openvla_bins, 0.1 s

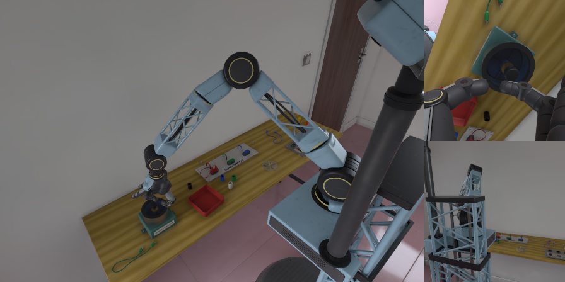R -240 282 1138, -7 78 62, -91 -30 28, 17, tips 0 -21 158, 30 121 161, 0 19 160, -30 125 157. Base. Camera 1051, -5 -81 -59

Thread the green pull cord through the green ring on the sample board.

118 139 117 129 122 125 27 128 128 128 128 127 129 128 128 128 128 128 128 128 128 128
